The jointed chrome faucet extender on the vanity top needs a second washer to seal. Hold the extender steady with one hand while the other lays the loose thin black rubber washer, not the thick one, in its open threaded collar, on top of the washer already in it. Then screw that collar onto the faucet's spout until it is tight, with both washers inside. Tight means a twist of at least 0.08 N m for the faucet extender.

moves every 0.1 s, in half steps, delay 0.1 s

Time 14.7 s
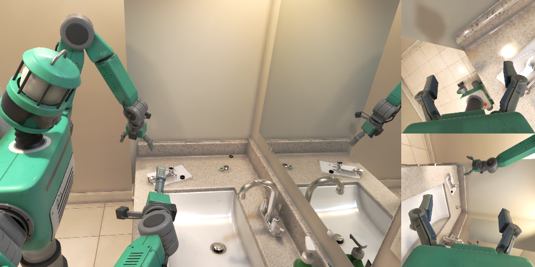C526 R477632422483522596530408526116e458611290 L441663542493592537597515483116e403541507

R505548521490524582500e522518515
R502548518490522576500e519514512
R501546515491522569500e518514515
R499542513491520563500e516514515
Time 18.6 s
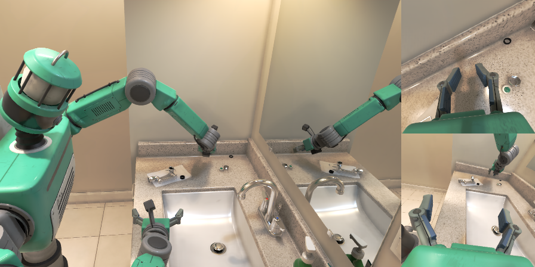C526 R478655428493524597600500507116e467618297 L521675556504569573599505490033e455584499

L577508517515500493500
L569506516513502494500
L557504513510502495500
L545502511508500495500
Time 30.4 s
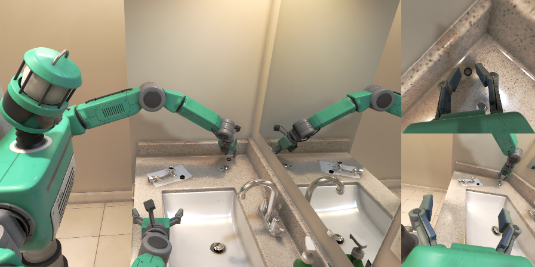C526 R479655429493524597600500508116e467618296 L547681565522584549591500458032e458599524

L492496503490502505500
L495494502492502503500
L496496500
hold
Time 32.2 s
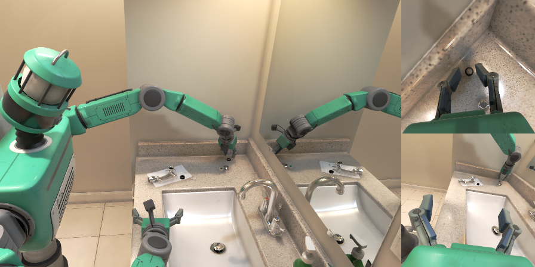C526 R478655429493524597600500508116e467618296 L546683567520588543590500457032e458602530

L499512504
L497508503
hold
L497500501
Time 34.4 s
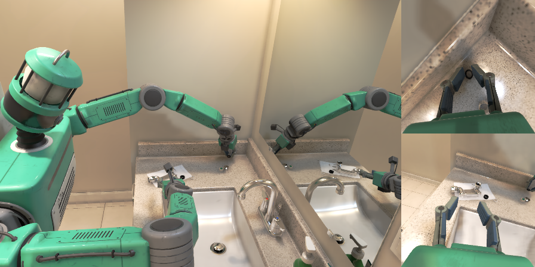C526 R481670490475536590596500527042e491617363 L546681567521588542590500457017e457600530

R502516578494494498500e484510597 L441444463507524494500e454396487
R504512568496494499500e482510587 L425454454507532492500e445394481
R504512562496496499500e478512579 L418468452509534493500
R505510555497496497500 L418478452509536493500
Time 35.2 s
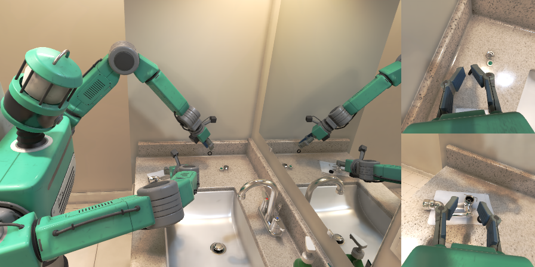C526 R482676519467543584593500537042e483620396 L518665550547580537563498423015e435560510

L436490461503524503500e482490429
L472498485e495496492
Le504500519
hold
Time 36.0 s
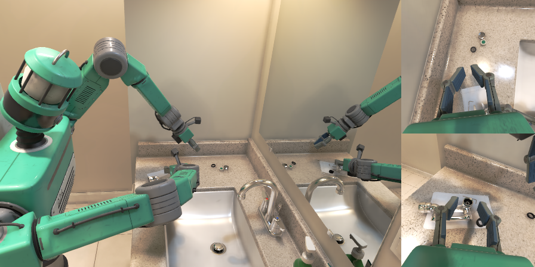C526 R482677521467543584593500537042e481621399 L505663543553580529549500413015e432557490

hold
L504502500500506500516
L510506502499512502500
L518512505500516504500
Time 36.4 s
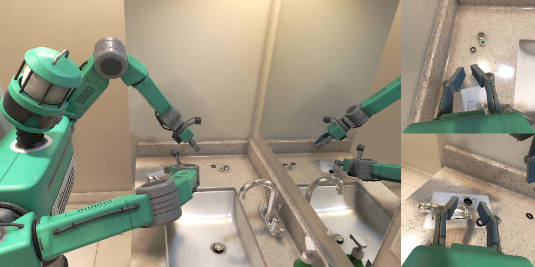C526 R482677521467543584593500537042e482621399 L506663543553580529547500412015e432557491

L521516506500520506500
L522520504500522506500
L524520505498522506500e485514668
L526518504498524506500e469534715
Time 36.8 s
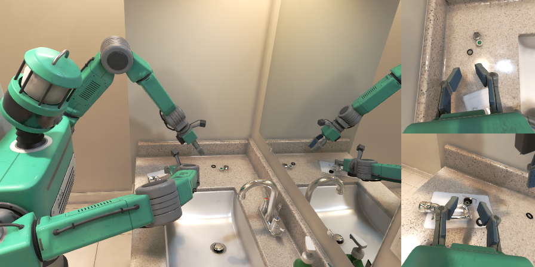C526 R482677521467543584593500537042e482621399 L511667545553582521535501406031e433558506

L528518511498528506500e471564705
L531522510500530506500e482584664
L531522508498528506500e494588622
R499496497 L499498497500500500500
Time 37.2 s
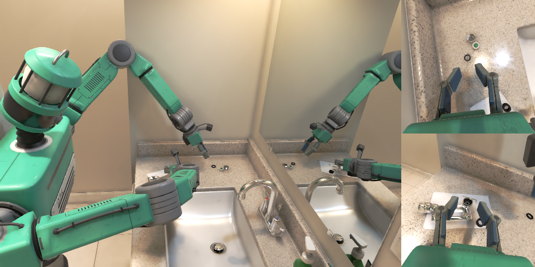C526 R482677521467543584593500537042e481621399 L517672547552585510515503401031e427568545

hold
hold
hold
R498498499
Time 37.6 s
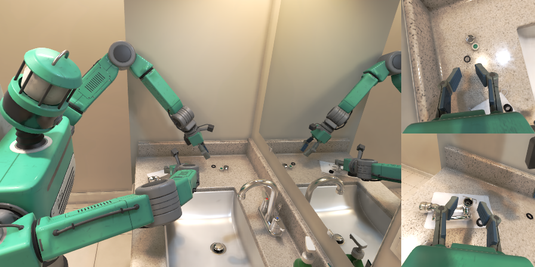C526 R482677521467542584593500537042e481621399 L518672546552585510515503401031e427568546

hold
L498496499500496500500
L498498499500492500500
L501500498500484500500
L504500495500478500500
L507500494498474499500
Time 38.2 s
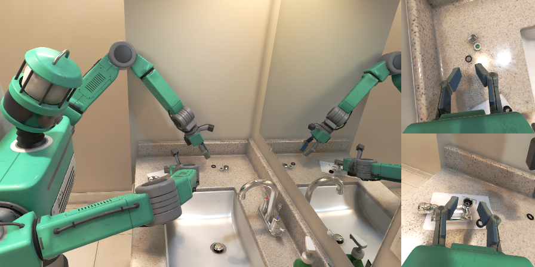C526 R482677522467543584593500537042e481621399 L518673547551585513522502402031e429567542

L506502496498468499500
L506504500499464502500
L507504498499464502500
L507506498497462501500
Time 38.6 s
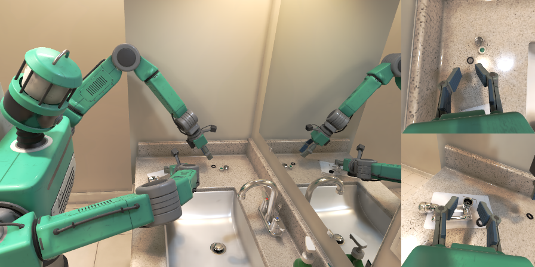C526 R482677521467543584593500537042e482621398 L520674547546585524543501410031e435566532

L506504500498462499500
L507504498500462500500
L507504498499462502500
L509504499497462501500
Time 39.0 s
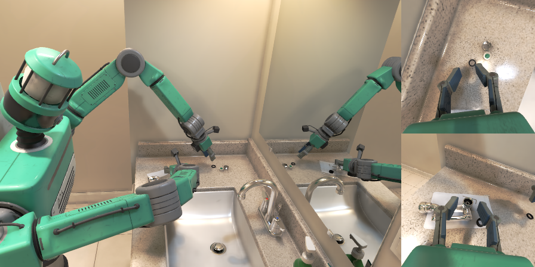C526 R482677521467543584593500537042e482621399 L522676548537586534567500426031e440569525

L508504501498462499500
L506504500498462499500
L505502498497464501500
L507502498499464502500
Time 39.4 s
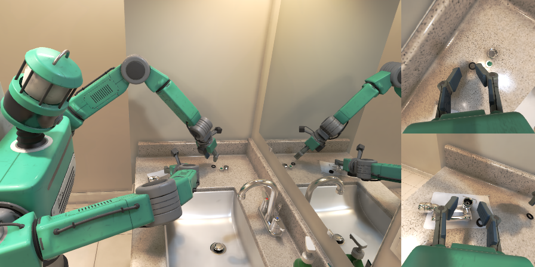C526 R482677521467543584593500537042e482621399 L524677548526587542585499448031e445574522

L507502498500466500500
L505504498500470500500e525532486
L504502500498472499500
L503500499497476501500
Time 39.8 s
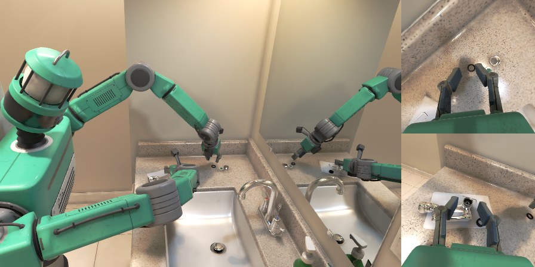C526 R482677521467543584593500537042e481621399 L526679548514588546596500471031e450579519

L503500499499482502500
L501500498500486500500
L501498498500490500500
L499496497500494500500
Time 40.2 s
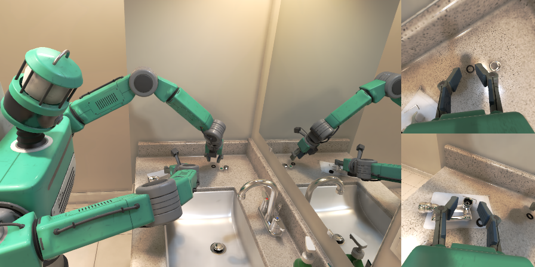C526 R482677521467543584593500537042e481621399 L527680548507588546599500486031e452583518

hold
L498496499
L498496499
hold
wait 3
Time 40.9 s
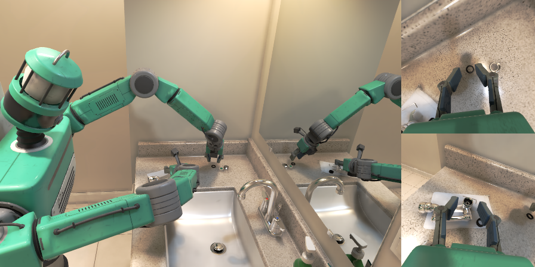C526 R482677521467543584593500537042e482621399 L527680548505588546599500489031e453584518

L500496496
hold
hold
hold
L499508502
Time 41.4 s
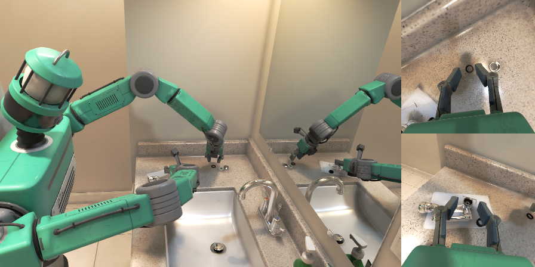C526 R482677521467543584593500537042e482621399 L527680548505588546599500489031e453584518

L500520506
L501526509
L500522506
L499514502
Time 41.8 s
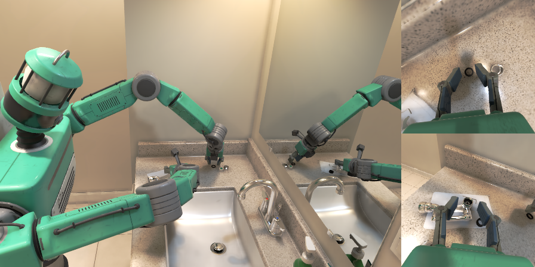C526 R482677521467543584593500537042e481621399 L528685550505588546599500489031e454587519

L498508499
L496504499
L496500499
hold
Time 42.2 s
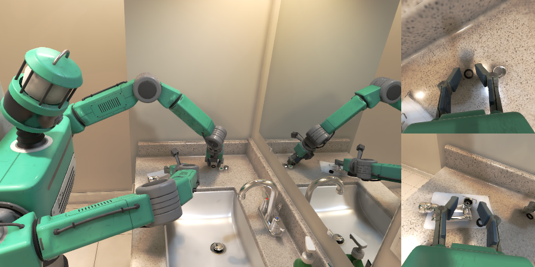C526 R482677521467543584593500537042e481621399 L528687550505588546599500489031e455589519

hold
hold
L498498499500500500490
L497498501500500500490
L497498501500500500490
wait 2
L496496499500500500494
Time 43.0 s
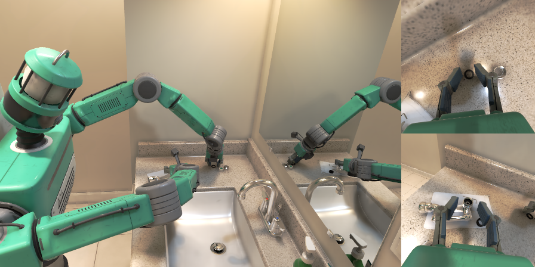C526 R482677521467543584593500537042e481621399 L527687551505589546599500489021e455589519

hold
L499496497
hold
L499494497
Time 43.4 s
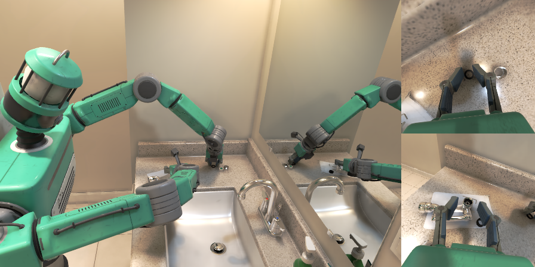C526 R482677521467543584593500537042e481621399 L527687551505589546599500489021e455589520

L497484497
L498468495
L494448493
L486438491501504498500e483466494
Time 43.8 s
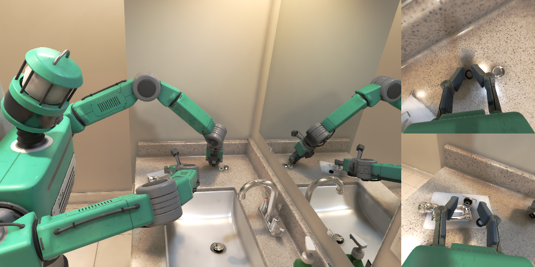C526 R482677521467543584593500537042e481621399 L527684550505589546599500489016e454587520

L473440487501516498500
L457448484502526501500
L448460484500530500500
L446472484500532500500
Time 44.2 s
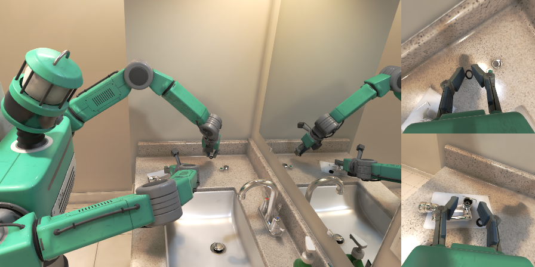C526 R482677521467543584593500537042e482621399 L522673548511588546598499478016e447574518

L446478486499532502500
L447478486499532502500
L446478486500532500500
L446478484500532500500
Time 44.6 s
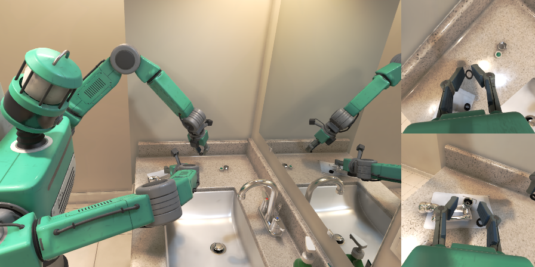C526 R482677521467543584593500537042e482621399 L511668545521588542589500455016e435562520

L446478484500532500500
L449480483500532500500
L450484479499532502500
L453488478501532503500e464478505
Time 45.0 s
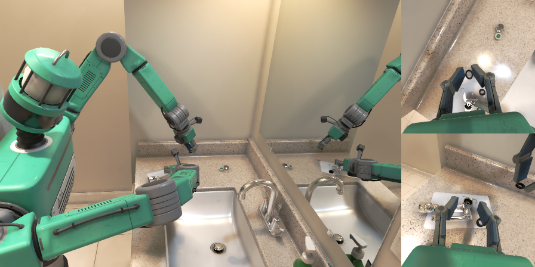C526 R482677521467543584593500537042e482621399 L500664542532588535576499435016e424554521

L454490474500532500500
L456492470500532500500
L458496471500532500500
L459498472500532500500
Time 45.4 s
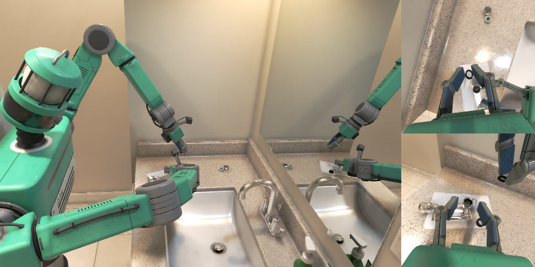C526 R482677521467543584593500537042e482621399 L490662536539588527557500418016e415548519

L462498471500530500500
L464498471499528502500
L469498475499524502500
L472498479500520500500e488496504
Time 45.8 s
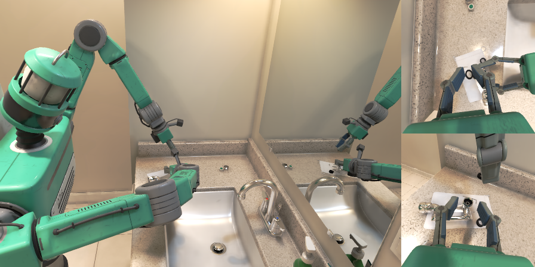C526 R482677521467542584593500537042e482621399 L482662531544588518537500407016e409545517

L475498482500518500500e488498515
L479500483500514500500
L485500490500510500500
L490500492500508500500
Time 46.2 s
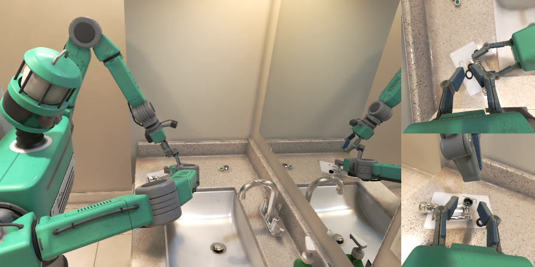C526 R482677521467543584593500537042e481621399 L477662527546588511524500403016e404544520

hold
L495498496
hold
L497496497
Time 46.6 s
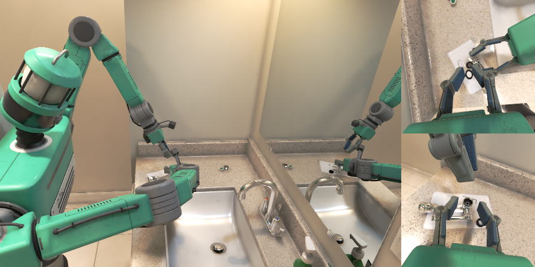C526 R482677521467543584593500537042e481621399 L476662526546588510521500402016e403544522

hold
hold
hold
hold
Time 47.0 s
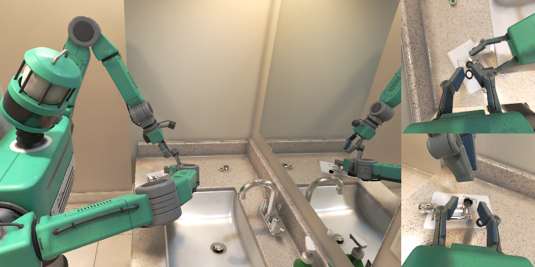C526 R482677521467543584593500537042e482621399 L476662526546588510521500402016e403544522

hold
L499498497
L499500497
hold
L498498499500502500500
hold
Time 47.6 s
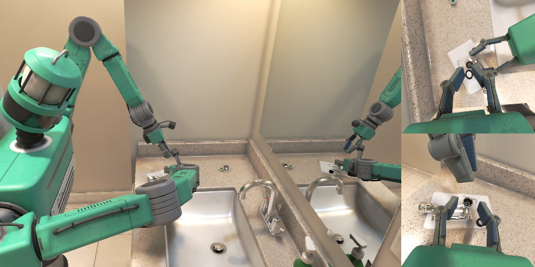C526 R482677521467543584593500537042e482621399 L476663526546588510521500402016e403544523

L497496497
R497504501 L495502496
R495514509 L494512498
R492524514 L493522497
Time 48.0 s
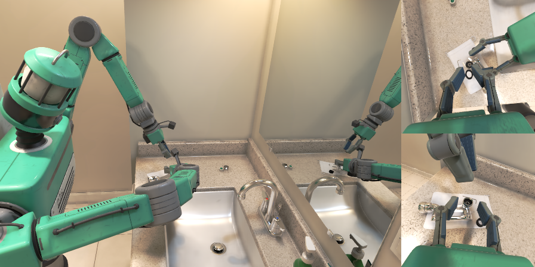C526 R482677521467543584593500537042e481621399 L476663526546588510520500402016e403544524

R491526514 L493526497
R495520509 L493524497
R497512503 L493522495
R498506499 L493518495
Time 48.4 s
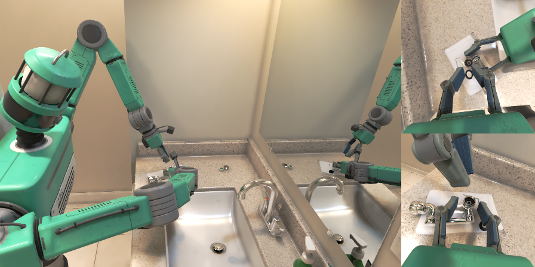C526 R481683524467543584593500537042e480626402 L475669526546588509520500402016e405550537

R497502497 L495512496
R497500497 L495506496
L495502496
hold
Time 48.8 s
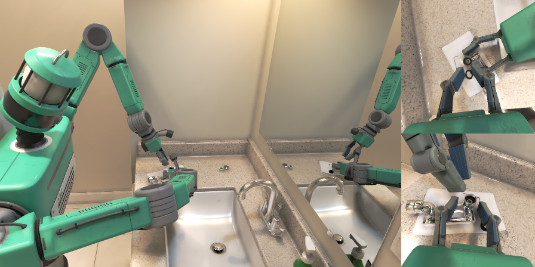C526 R481685525467543584593500537042e480627403 L474672526546588509520500402016e407554543

L499498497
hold
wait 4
R498496495
hold
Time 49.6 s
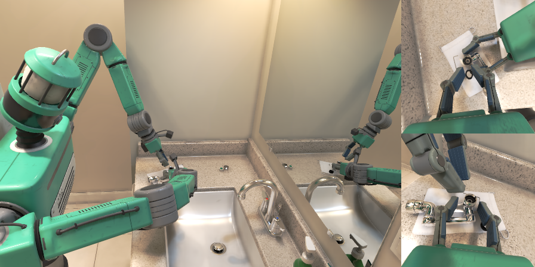C526 R481685525467543584593500537042e480627403 L474673525546588509520500402016e407554543

R500496496
hold
hold
Le506500496
Le509492476
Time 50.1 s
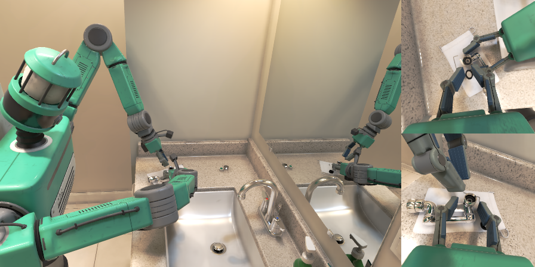C526 R481685524467543584593500537042e480627402 L474673525546588509520500402016e407554543

Le515484456
Le517482451
Le515486456
hold
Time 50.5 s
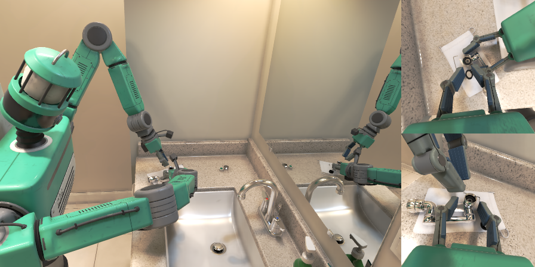C526 R481684524467543584593500537042e480627402 L474673525546588509520500402016e409551536

hold
hold
R498496499501502498460
R499496502501502498460
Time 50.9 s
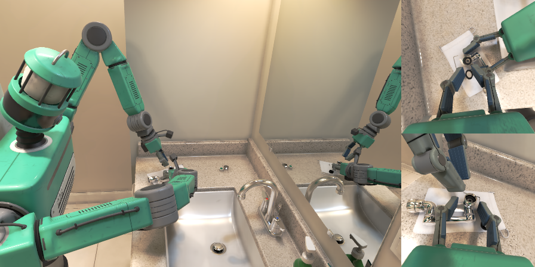C526 R481685524467543584593500537042e480627402 L474673526546588509520500402016e410550533

R498496499500500500460
R498496499500500500461
R499496497
hold
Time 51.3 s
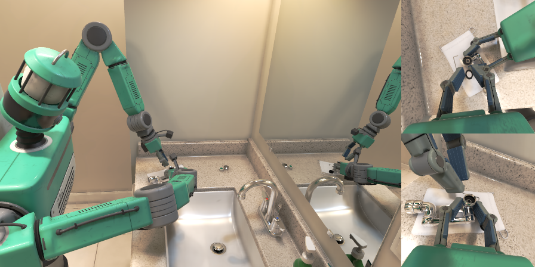C526 R481684525468543584593499536025e480627403 L474673526546588509520500402016e410550533

hold
hold
hold
L511500500
L525502503
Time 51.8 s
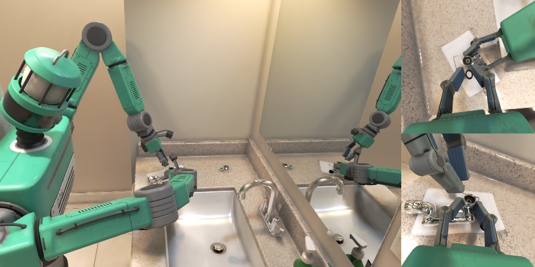C526 R481684525468543584593499536025e480627403 L474673526546588509520500402016e410550533

L531506503
L528506504
L518508503
L510512502
